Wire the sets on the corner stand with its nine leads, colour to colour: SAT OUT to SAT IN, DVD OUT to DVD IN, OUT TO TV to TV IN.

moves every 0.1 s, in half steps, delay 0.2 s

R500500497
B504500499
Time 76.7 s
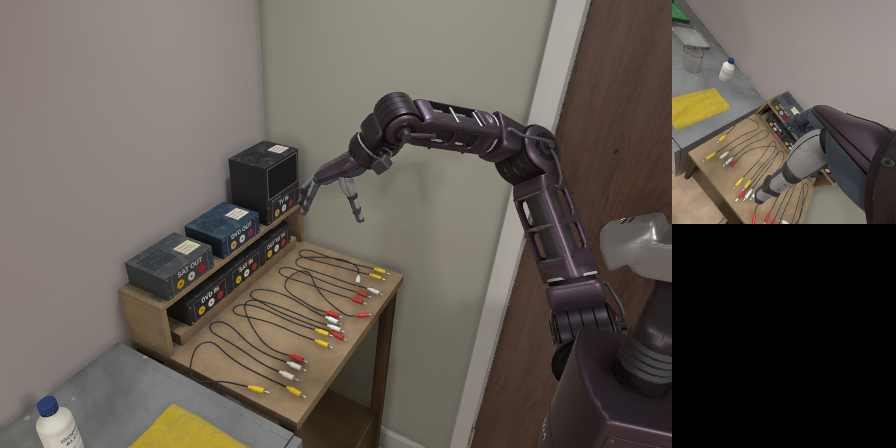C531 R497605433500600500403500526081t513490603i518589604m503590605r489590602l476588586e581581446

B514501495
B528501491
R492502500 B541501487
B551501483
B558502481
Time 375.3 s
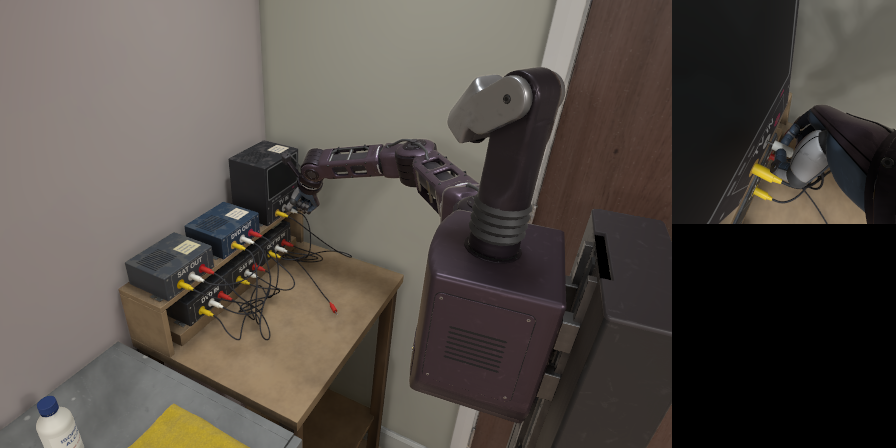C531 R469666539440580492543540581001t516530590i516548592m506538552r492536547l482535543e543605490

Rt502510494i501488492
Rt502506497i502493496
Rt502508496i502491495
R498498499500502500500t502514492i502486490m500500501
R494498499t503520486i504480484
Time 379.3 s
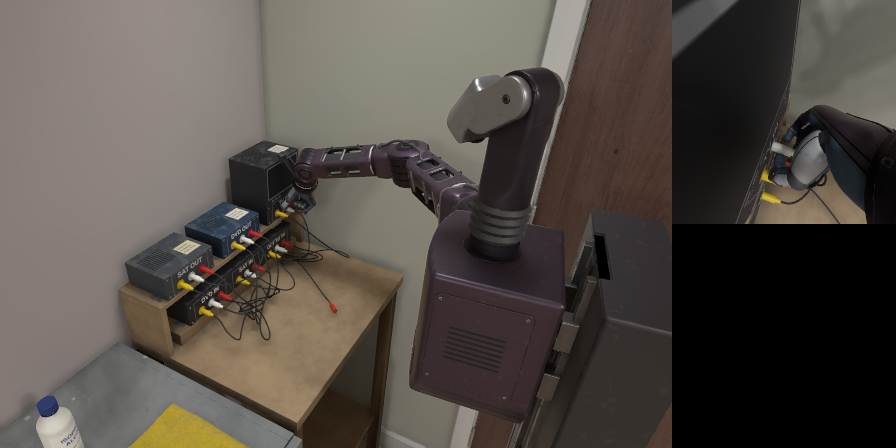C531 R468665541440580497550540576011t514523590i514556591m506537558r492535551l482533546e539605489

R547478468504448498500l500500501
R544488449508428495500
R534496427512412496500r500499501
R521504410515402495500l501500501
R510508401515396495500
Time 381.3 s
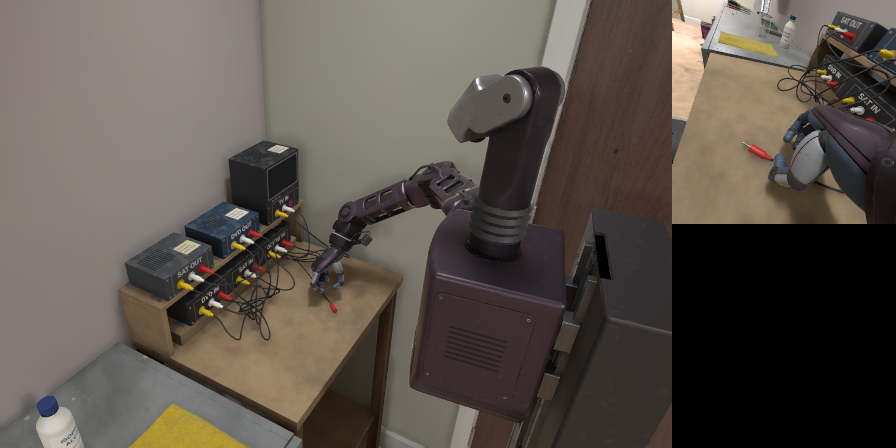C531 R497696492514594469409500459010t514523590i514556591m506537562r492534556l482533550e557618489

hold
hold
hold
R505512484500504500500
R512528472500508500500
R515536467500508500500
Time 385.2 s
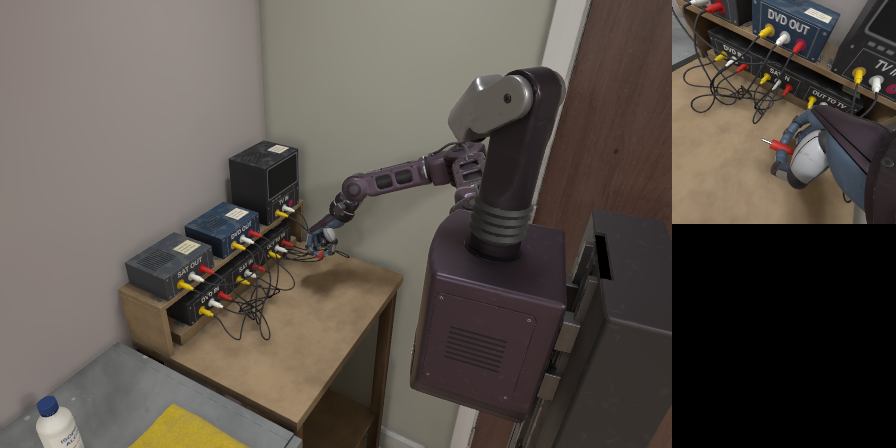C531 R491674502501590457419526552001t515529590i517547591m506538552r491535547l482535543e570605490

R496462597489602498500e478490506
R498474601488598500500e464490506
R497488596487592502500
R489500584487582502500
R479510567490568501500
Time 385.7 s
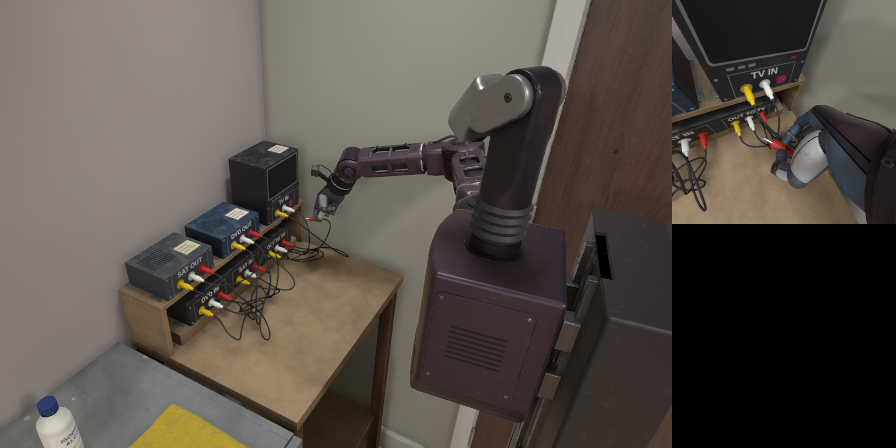C531 R487663526464587466491533594001t515529590i515547591m506538552r492536547l482535543e566603490

R470514547495552501500
R466516529497536501500
R469514517500522500500
R479510508500512500500t501508496i502491496
R488504504t501505498i501494498r500501499
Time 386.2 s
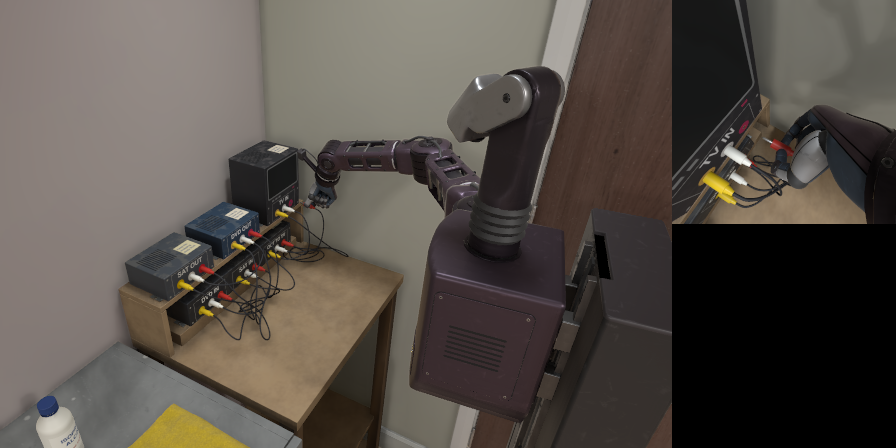C531 R481664543448584484540541582001t515529590i515547591m506538552r492536547l482535543e549605491

R496500500500502500500
R499500497
Ri501493496
hold
hold
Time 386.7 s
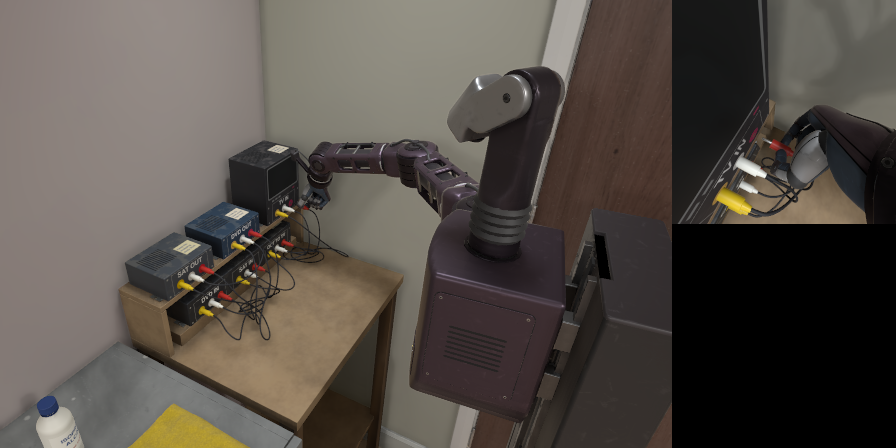C531 R478666544447584487544541580001t515529590i515548592m506538552r492537547l482535543e543606490

hold
hold
R496498500499500497500
R492498502499500495500
R486498503
R488498504499498497500
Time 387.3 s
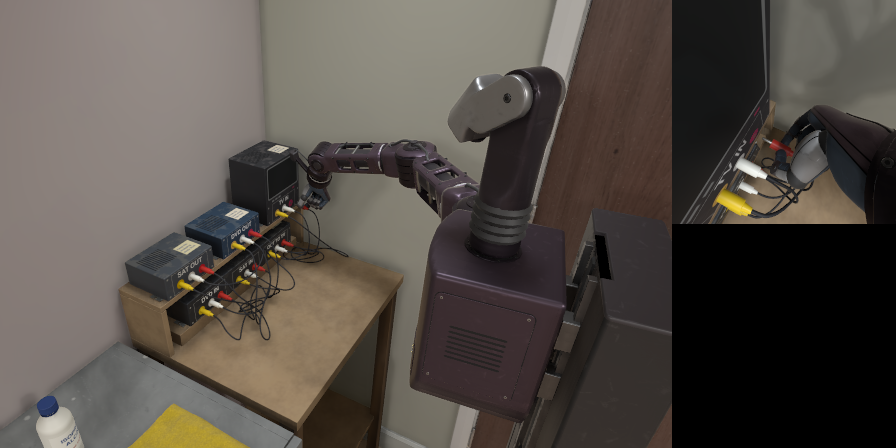C531 R477666545448584486545541580001t515529590i515548592m506538552r492537547l482535543e543606490

R490498501
R493498500500500500500
hold
hold
hold
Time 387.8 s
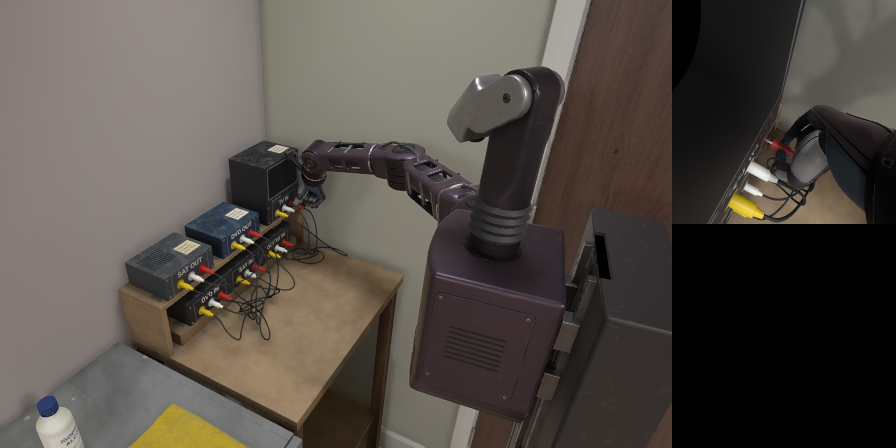C531 R475666546450585485545541579001t515529590i515548592m506538552r492537547l482535543e536607488

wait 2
R501498498504504505500t501509496i502490494m500500501r500500501
R499496497506506510500t501511495i502488492
R499496497508508514500t502512494i503487491
R498496496508508514500t502511495i502488493
R498496496506508510500t502513493i502486491r500500499
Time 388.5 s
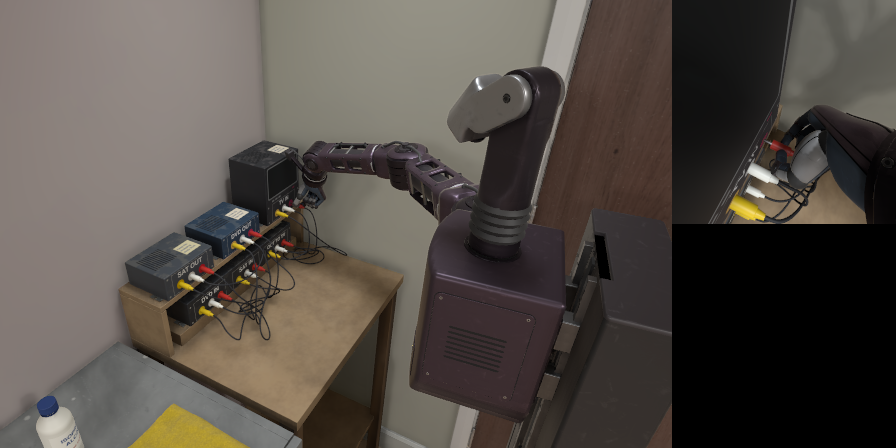C531 R474666546446584488546540579001t515529590i516547592m506538553r492537547l482535543e539607489

R497496498504506505500t502516491i503484489
R493498500502504501500t503518489i504483487
R488496500500504500500t504520488i505481485
R486496501498506499500t505522486i505479483
R485496502500506500500t505523485i505478482m500500499
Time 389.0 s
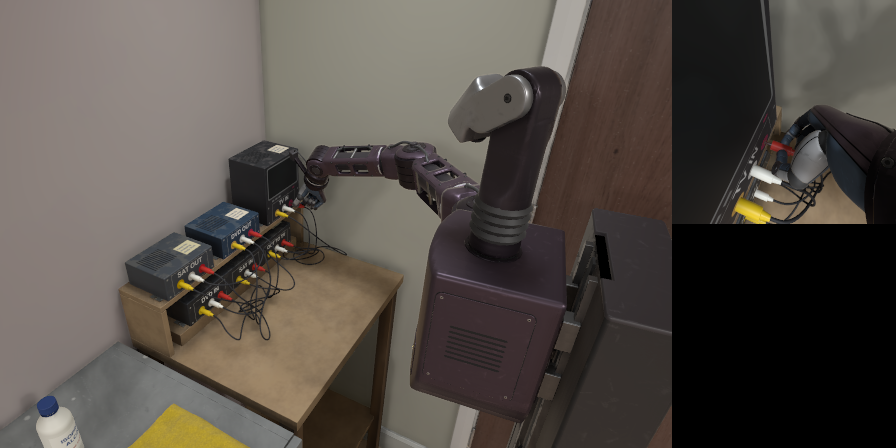C531 R474666547440580495548540578001t514529590i516547592m506538553r492536547l482535543e542607489

R486496501501508498500t505523484
R483496501500508500500
R481496500502506501500
R481498500502506501500
Re484492495
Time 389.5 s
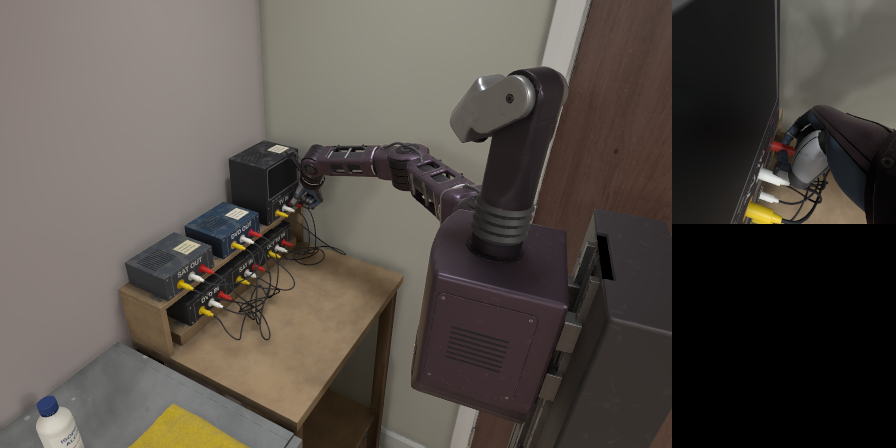C531 R472666547441580499553540575000t513530590i515547592m506538552r492536547l482535542e538607488

hold
hold
hold
R486498501
R483498501
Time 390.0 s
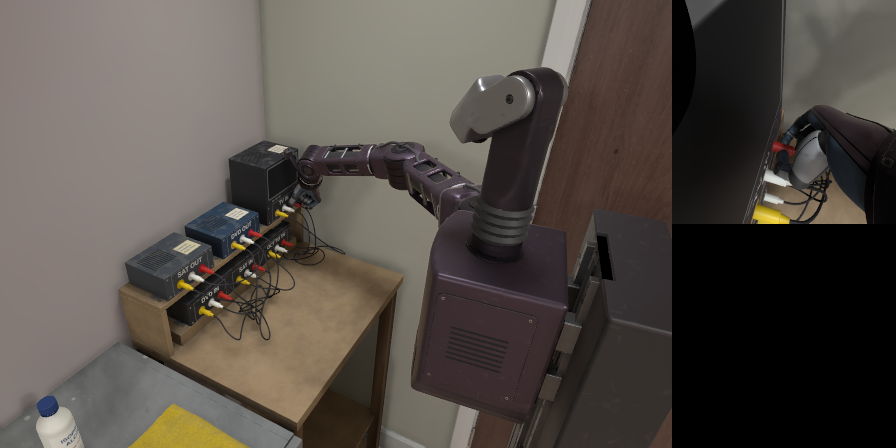C531 R471666548440580501555540573000t512530590i516548592m506538552r492536547l482535542e536606488

R481498500
R484498500t508522485i506477481
R495498497t507522484
R505500496
R505500496
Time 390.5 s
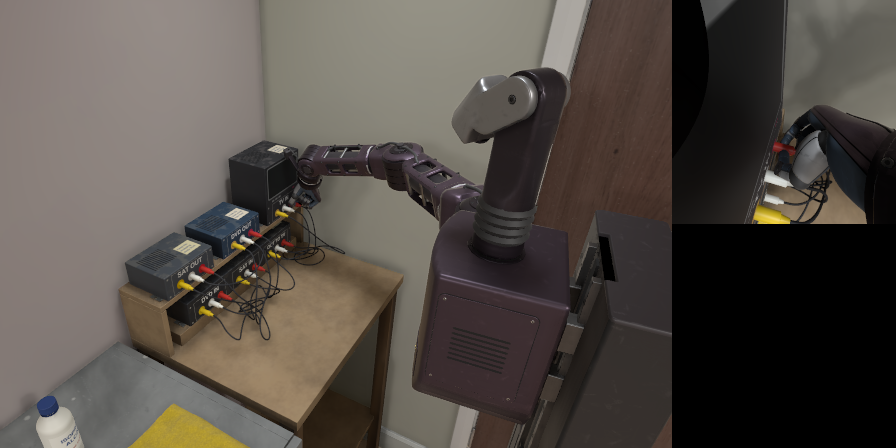C531 R471666548440580501555540573000t511530590i515548592m506538552r492536547l482535542e535607488

R503498495
R500498496500500500500
Rt505521485i505479483
Rt504517489i504483487
Rt503512492i503487491m500500499r500501499l500501499
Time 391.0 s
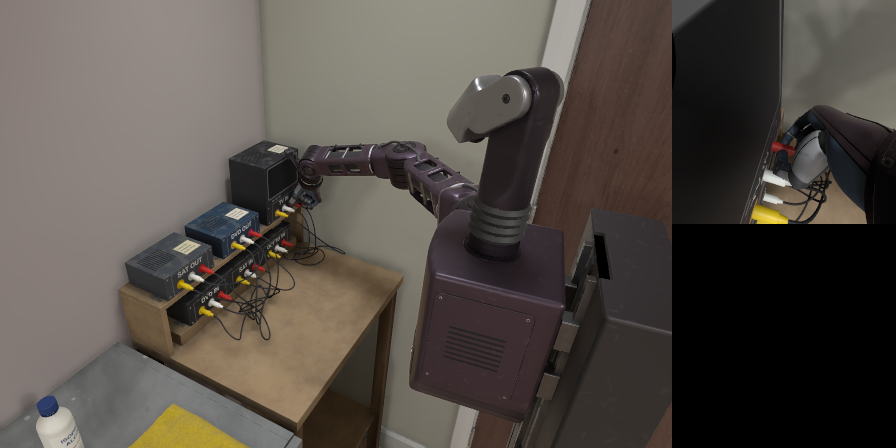C531 R471666548440580501555540574000t513530590i515547592m506538552r492536547l482535542e538606489

Rt501507496i501493496r500500499
R499498497t500501500i500499500m500500501r500499500l500500501
Rt500498500i500502500m500500501r500500501l500499501
Rt500496500i499504500
Rt501491501i499510499m500499502r500499501l501499502
Rt501492500i499510499m500499505r500498503l500499503
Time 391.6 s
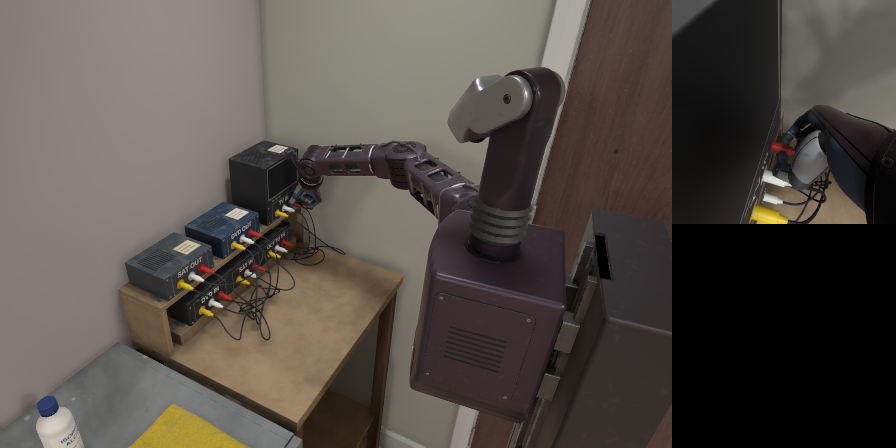C531 R471666548440580501555540573003t513528590i515549592m506538552r492536547l481535543e537606489

R504496498500498500500t501496500i499506500r500498506l501498503
R508492498500494500500t501500500i500501500m499500505l500499504
R516484496500488500500i500499500m499500505r500500502
R526478492500482500500r500500502l500500503
R536472482500474500500i500499500m500500503
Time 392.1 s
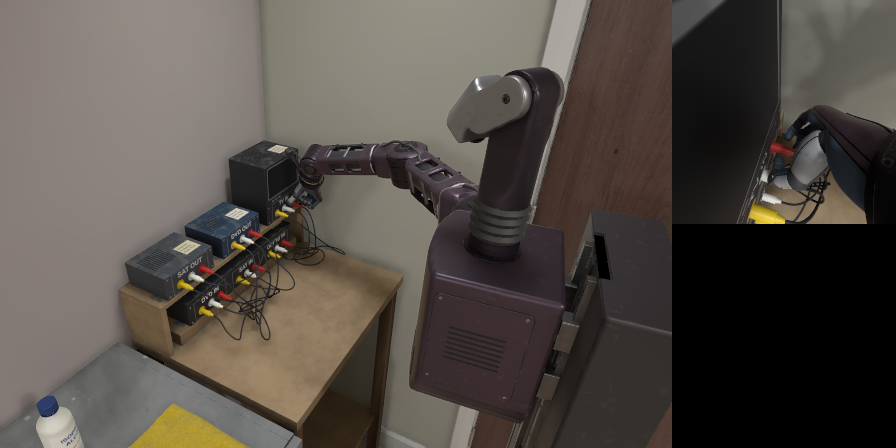C531 R472665548440580499553540575014t514521591i514559592m505537559r492534553l482533547e538606489

R542470465499468497500
R545474441499464495500r500500501
R539478416498464492500r500500501
R531484397497466489500l501500501
R520488384498470487500
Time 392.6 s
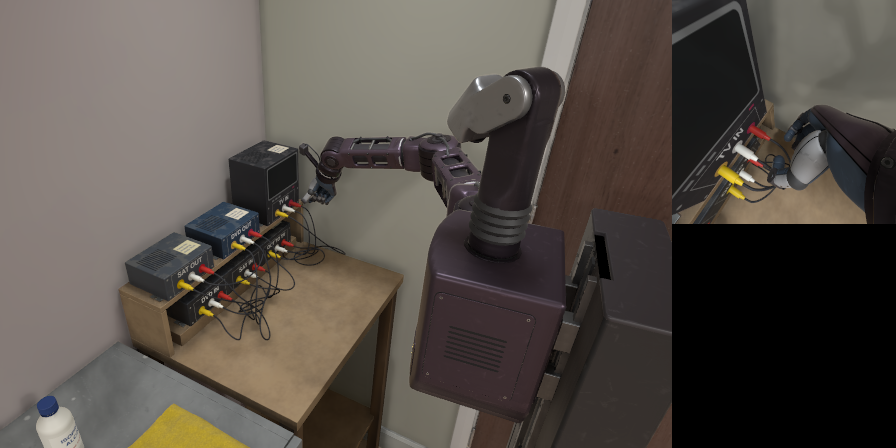C531 R482659538445582484533539586013t514521591i514558592m505537562r492534554l482533549e555603491

R513490384499472486500
R510492397499476486500
R507496418499482490500
R504498442498486492500
R503498464
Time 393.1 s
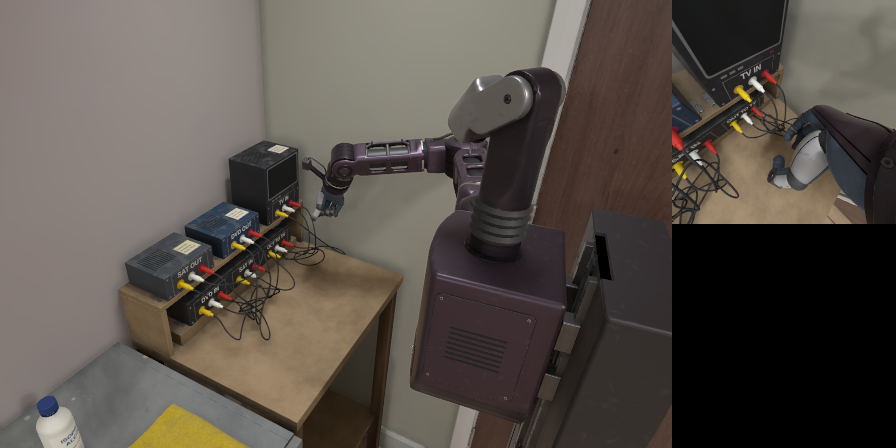C531 R487656511459587472515537592013t514521591i514558592m505537562r492534555l483533550e568601490

hold
hold
hold
R499500497
hold
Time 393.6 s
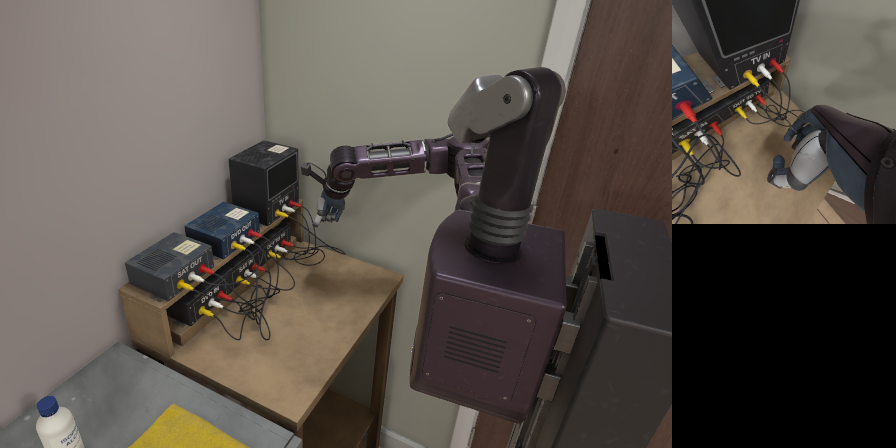C531 R488656505463588469512537592013t514521591i514558592m505537562r492534555l483533550e569601490

hold
hold
hold
hold
R499500497
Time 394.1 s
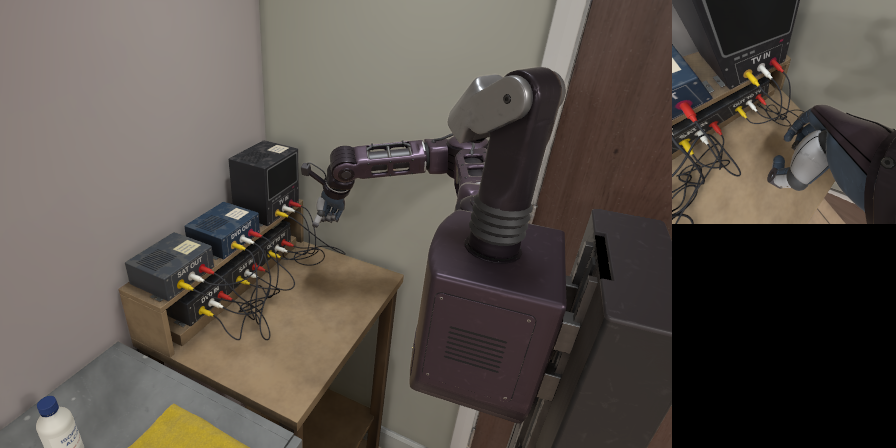C531 R488656505463588469512537592013t514521591i514558592m505537562r492534555l483533550e569601490

hold
hold
hold
hold
hold
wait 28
done
